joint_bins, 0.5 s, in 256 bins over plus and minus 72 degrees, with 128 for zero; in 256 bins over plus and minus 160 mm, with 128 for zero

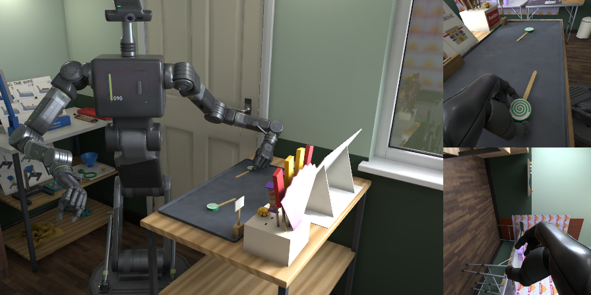R joints 38 31 -51 92 22 -36 -25, 599 -119 134, 72 -19 -67, 38 91 15, 22, tips 15 21 125, 15 73 126, 6 43 74, -10 40 66, -21 39 60. L joints -45 24 72 68 93 -99 -71, -49 546 18, -3 -50 -86, -100 6 0, 29, tips 16 -16 124, 15 -77 126, 6 -44 74, -9 -40 66, -22 -39 59. Torso joints 381. Base. Camera 1742 286 789, -94 6 -35, 6 100 2

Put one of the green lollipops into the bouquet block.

128 128 128 128 128 128 128 57 128 128 128 128 128 128 128 128 128 128 128 128 128 128 128 128 128 128 129 128 128 129 30 128 125 127 128 133 127 128 128 126 128 128 126 129 128 125 128 128 128 128
